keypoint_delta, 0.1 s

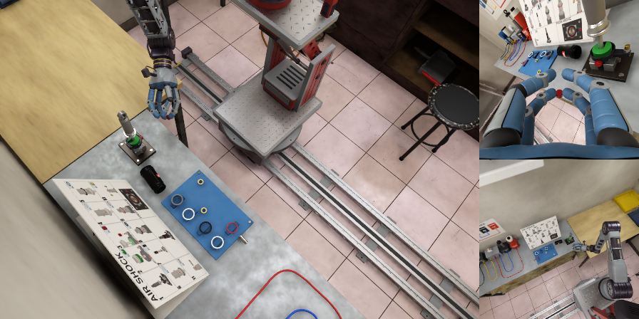R -197 995 634, 6 41 -91, -85 49 17, 8, tips 18 -12 147, 18 12 147, -18 12 147, -18 -12 147. Base. Camera 1907, 5 90 43, 100 -6 0

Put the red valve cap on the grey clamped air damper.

R457509509530482501527479491t500500500i500500500m500496498r500505498 B500500500
